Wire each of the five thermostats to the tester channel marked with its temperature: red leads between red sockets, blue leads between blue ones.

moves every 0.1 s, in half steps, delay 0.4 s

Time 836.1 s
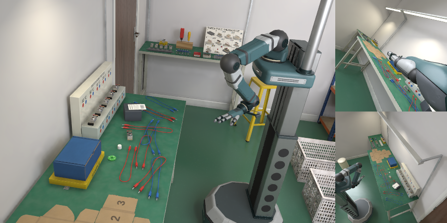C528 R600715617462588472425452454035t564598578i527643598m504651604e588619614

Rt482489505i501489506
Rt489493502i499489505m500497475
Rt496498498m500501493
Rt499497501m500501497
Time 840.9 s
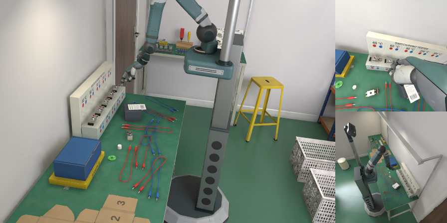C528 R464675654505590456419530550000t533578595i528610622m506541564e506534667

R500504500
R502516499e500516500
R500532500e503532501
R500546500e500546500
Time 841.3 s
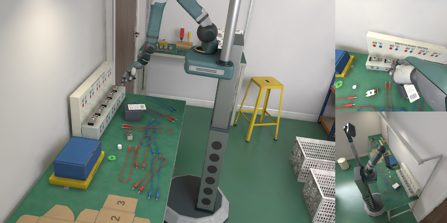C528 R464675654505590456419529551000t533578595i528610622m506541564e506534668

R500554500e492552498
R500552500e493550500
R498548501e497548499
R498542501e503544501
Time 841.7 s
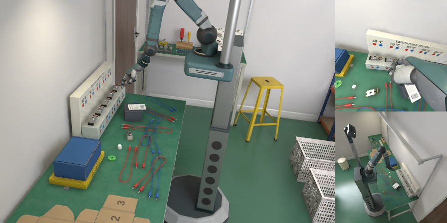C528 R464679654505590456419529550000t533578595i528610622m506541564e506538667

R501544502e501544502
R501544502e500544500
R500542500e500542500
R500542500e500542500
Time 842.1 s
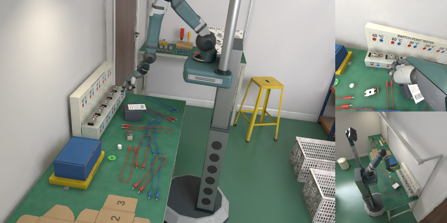C528 R464690654505590456419530550000t533578595i528610622m506541564e505548667

R500540500e503540501
R500532500e510534501
R500516500e510520501
Re506506501
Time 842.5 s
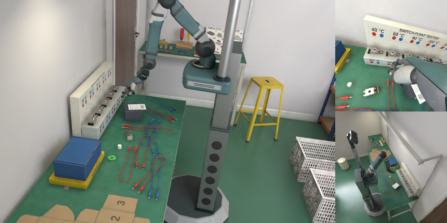C528 R464699654505590456419529550000t533578595i528610622m506541564e505557667

hold
hold
hold
R494506525501506497500
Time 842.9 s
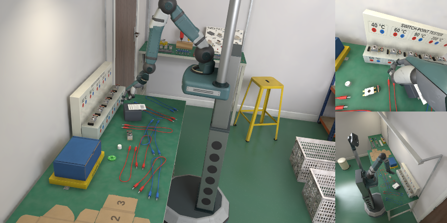C528 R464704654505590456419529550000t533578595i528610622m506541564e506564668

R485512552501514490500
R476518579501520476500
R469522594502522461500
R463524608501524448500
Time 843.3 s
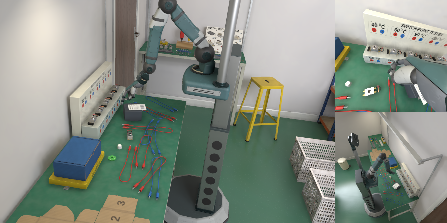C528 R464704654505590456419530551000t533578595i528610622m506541564e506564668

R463526615496524441500
R465524614493522448500
R471522601492520460500
R480518578495516477500
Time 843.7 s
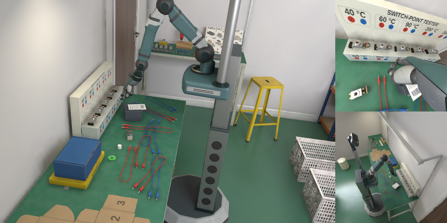C528 R460708670517588455434544562000t533578595i528610622m506541564e503566675

R486514558497512492500
R491508531500508500500
hold
hold
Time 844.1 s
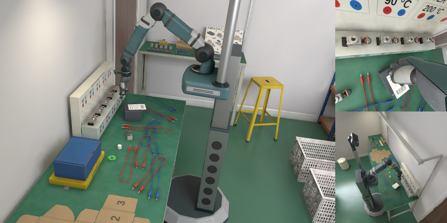C528 R453712692537576447463564567000t533578595i528610622m506541564e495578689

hold
hold
hold
R500520500
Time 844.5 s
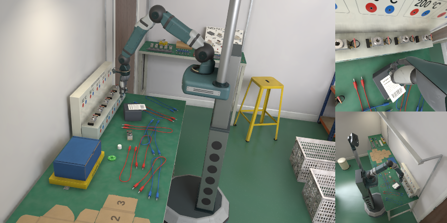C528 R452714697536576445467565569000t533578595i528610622m506541564e494582694

R500540500
R500552500
R500552500
R502552499
R502550499
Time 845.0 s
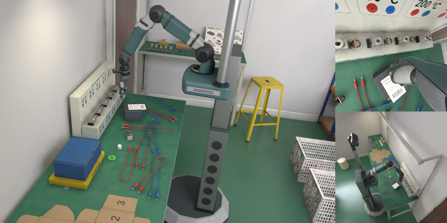C528 R452715697535576445467565569000t533578595i528610622m506541564e493582694

R507538500
R515522502
R520510502500502500500
R520502502
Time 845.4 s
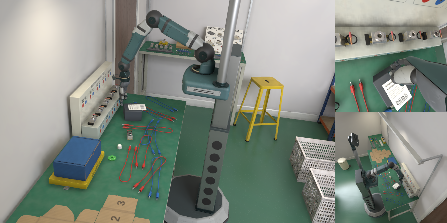C528 R452725697536576445467565568000t533578595i528610622m506541564e489590695

R520502502500502500500i499500500
R522502501
R524502501499504498500i496498501
R526502500
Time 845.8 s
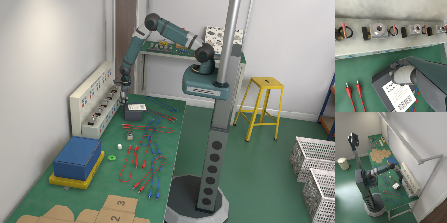C528 R454731697535576445467565569000t533578595i530610621m506541564e488594696

R529502501i491496502
R533502501499506494500i489496503
R535502500499508494500i487495503
R535502500i485494504
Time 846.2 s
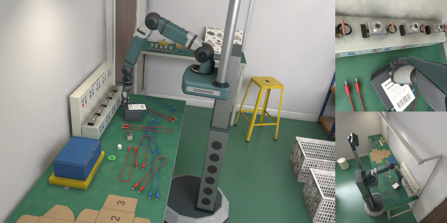C528 R456731698534577446466564569000t533578595i537612620m506541564e489592697

R537502498499508494500i483493504
R537502496i482489506
Ri481489506
R526504493497508492500i481486507
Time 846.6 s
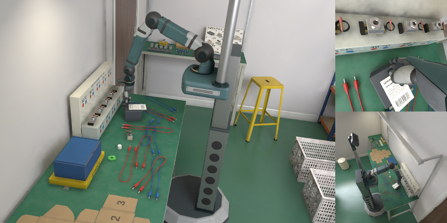C528 R459731698533577446465563569000t533578595i540616618m506541564e490591698

Ri482484507
Ri482483507
Ri483481507
Ri483481507
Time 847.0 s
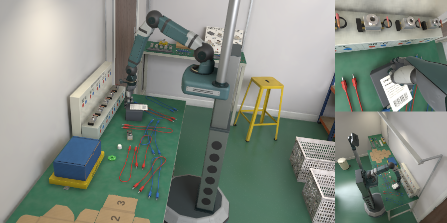C528 R462731699532578446465563569000t533578595i537619616m506541564e490590698

Ri484479507
Ri485478507
Ri487478507
Ri488477507
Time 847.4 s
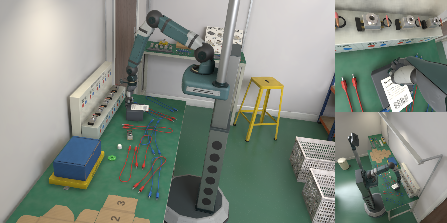C528 R462731699532578446466563570000t533578595i532619617m506541564e491590698

Ri489475507
Ri490474506
Ri491473506
Ri493473506
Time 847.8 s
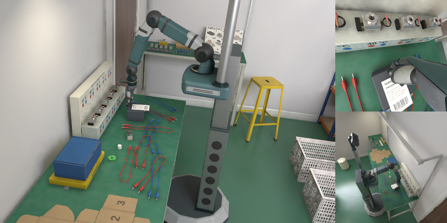C528 R462731699532577445466563570000t533578595i526616619m506541564e490590698

Ri495474506
hold
Ri496477505
Ri496479504
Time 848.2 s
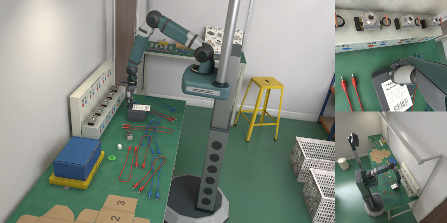C528 R462731699532577445467563570000t533578595i523612620m506541564e490590698

Ri497480504
Ri497480503
Ri497481503
hold
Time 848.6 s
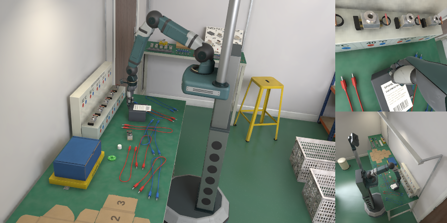C528 R463731699532577445467564570000t533578595i523606623m506541564e490590698

Ri497484503
Ri497485502
Ri497487502
Ri498489502
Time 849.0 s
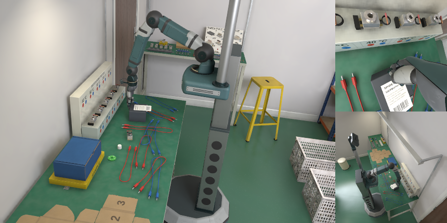C528 R463731699532577445468564570000t533578595i525603624m506541564e490590698

hold
Ri498491502
Ri498493501
Ri498494501
Ri498496501
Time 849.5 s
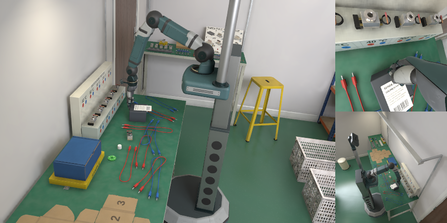C528 R463731698532577444468564570000t533578595i526601624m506541564e490590698

Ri498496501
Ri498497501
Ri499498500
Ri499500500
Ri499501500
Ri499502499
R492500498499500498500i499503499
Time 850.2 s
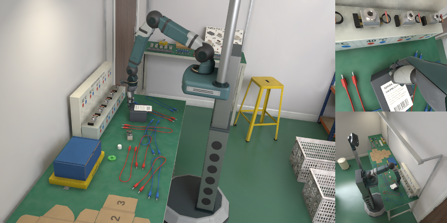C528 R464731698533576444469564570000t533578595i527602624m506541564e490590698

R480498498499498498500i499503499
R477478498i501506498
R487452498
R496436500i502503499
R500434500
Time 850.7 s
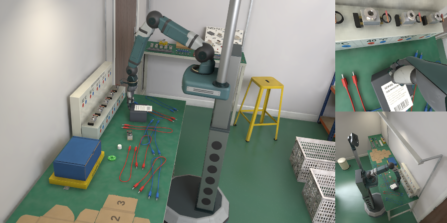C528 R463731698533576444469565570000t533578595i527605623m506541564e490590698

R500454500
hold
hold
hold
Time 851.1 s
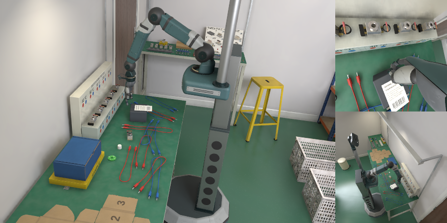C528 R461722698534576444469565570000t533578595i528610621m506541564e492585697

hold
Rt500496505i499500500m500500501
Rt498477521i495499501m500500503
Rt492448531i490497502m500501505
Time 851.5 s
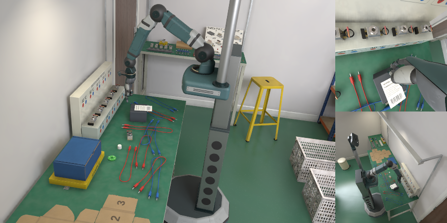C528 R461718698534576444469565569000t533578595i529610621m506541564e495581696

Rt488428526i490496502m501503509
R500498500t486433511i492496501m501502507
Rt488454499i495498501m500502505
Rt492476495m500501502
Rt496489497
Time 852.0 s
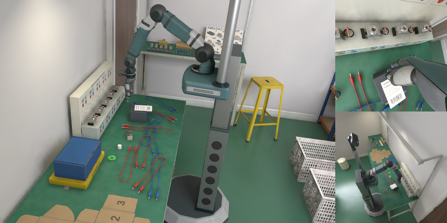C528 R461718698534576444469565569001t531559613i524609622m506541566e495581696

hold
hold
hold
hold
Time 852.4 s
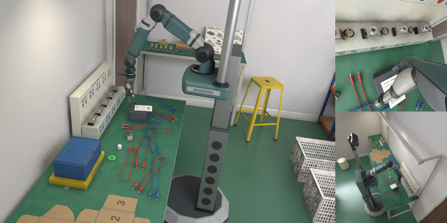C528 R461717698534576444469565569068t516492624i516606623m506543574e495581696

R506510529501508506500t500511502i500484502
R512522558504516514500t500512502i500483500
R522530585512524530500t500514501i500485497
R526534595518530545500t500510497i500488487
R531536599528534556500t500509492i501488484
R532538600532534563500t500511485i501490487
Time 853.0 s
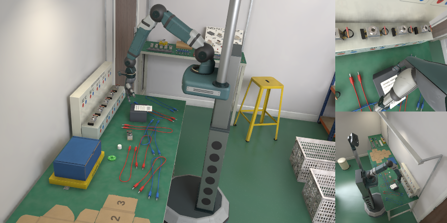C528 R461718699532576444469564570069t515489623i515603624m506543574e495581697

R532540605537532564500t500510484i500498493
R532542605538532561500t501509490i500502500
R531548599536530555500t500508497i501492497m500500499
R528554586533526546500t500502498i500497499m500500501
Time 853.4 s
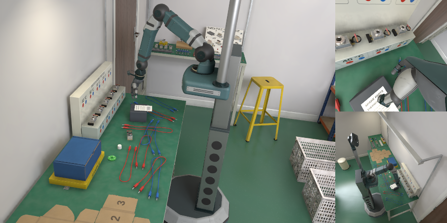C528 R464725718499587451469547583041t515506622i516580614m506543574e499582709

R519560557522516529500t500506498i501493497m500500499
R509560525t501515494i502488496m500500497
R504540507t500501499i500500501m500500501
R504518502501502502500t500495500i499506502m500500501
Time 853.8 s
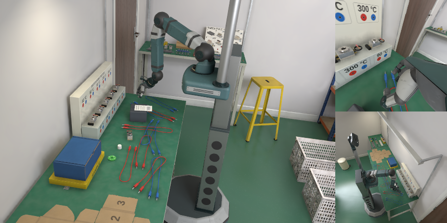C528 R468734739454586478477512596028t516517608i516577608m506543574e501599724

hold
Rt500495501
hold
hold
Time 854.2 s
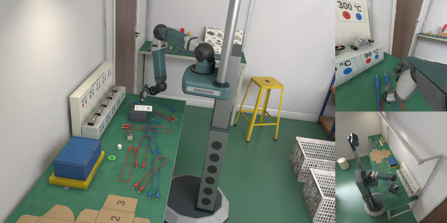C528 R470745746443581489482500598012t516528605i518566605m506543572e501616730

R484514512
R470530523500498500500
R465540527
R470540521
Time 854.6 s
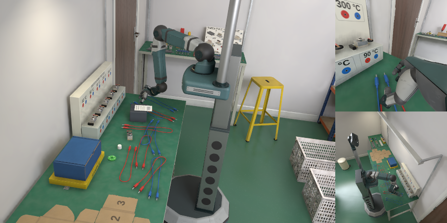C528 R470745746442581490483500599026t516519606i516575607m506543574e501617731

R482536513
R493530507
R499518503
hold
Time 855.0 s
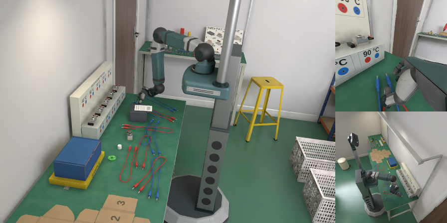C528 R465750750442581490482500598026t516519606i516575607m506543574e500621731

R503508501
hold
Ri499500501
Rt498500500
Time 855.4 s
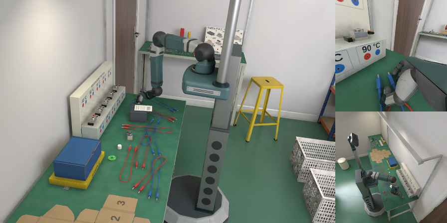C528 R463755752442581490482500598026t517519606i517575607m506543574e500627731

R501506502
hold
hold
Ri499501501
R502506499t499505500i500496501
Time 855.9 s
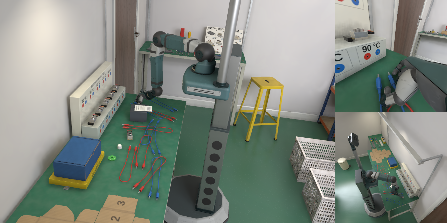C528 R463755752442581490482500598026t517519606i517575607m506543574e500627731

Rt500505500
Ri501495500
Ri501495500
Ri500495500
Rt498497500
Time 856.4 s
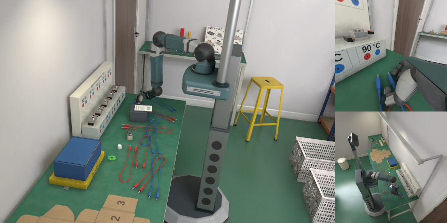C528 R463755752442581490482500598026t517518606i516574607m506543574e500627731

Ri500496500
Ri500496501
Ri500496501
Ri501496501
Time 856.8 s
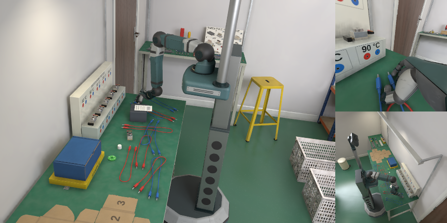C528 R463755752442581490482500598018t518522606i517568607m506543574e500627731

Ri501495500
Ri501495500
Ri500495500
Ri500498500
